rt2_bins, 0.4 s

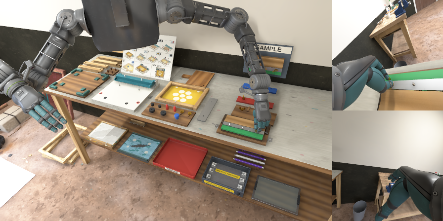R 630 -200 429, 9 51 -86, 84 43 34, 96, tips 15 -12 123, 21 106 124, 4 106 125, -13 107 122. L 434 562 56, 1 0 -100, -99 11 -1, 0, tips 20 -41 122, 15 -62 124, 7 -44 66, -10 -42 59. Base. Camera 1230 104 869, -79 3 -62, 11 99 -9

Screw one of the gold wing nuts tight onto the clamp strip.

0 128 128 128 128 128 128 0 128 128 128 128 128 128 128 128 128 128 128 128 126 130 126 129 129 77 255 128 127 128 128 128 128 128 127 127 128 127 127 128 128 128
